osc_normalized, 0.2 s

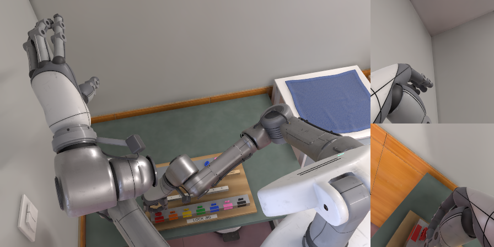R 570 52 61, 0 0 -100, 53 85 0, 0, tips 19 46 122, 20 58 124, 7 47 74, -11 44 67. L 504 147 852, 77 -62 -17, -35 -19 -92, 104, tips 9 10 133, 25 -112 135, 6 -113 135, -11 -113 131. Base. Camera -7 313 1235, 52 -39 -76, -66 -75 -8

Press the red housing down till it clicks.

[-0.012, 0.007, -0.018, 0.000, 0.000, 0.000, 1.00, -0.006, -0.007, -0.001, 0.000, 0.000, 0.000, 0.000, 0.000, -0.011, 0.000, 0.003, -0.008, 0.000, 0.000, 0.000, 0.000, 0.000, 0.000, -1.00, 0.000, 0.000, 0.000, 0.000, 0.000, 0.000, 0.000, 0.000, 0.000, 0.000, 0.000, 0.000, 0.000, 0.000, 0.000]
